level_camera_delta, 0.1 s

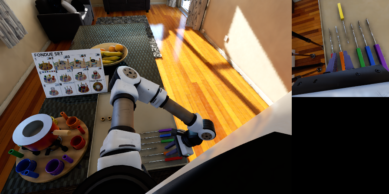R 109 661 224, -56 82 -9, -14 1 99, 21. Base. Camera 1440, 0 76 65, 100 0 0

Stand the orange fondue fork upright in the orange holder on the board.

R499501501500500500500 B500500500
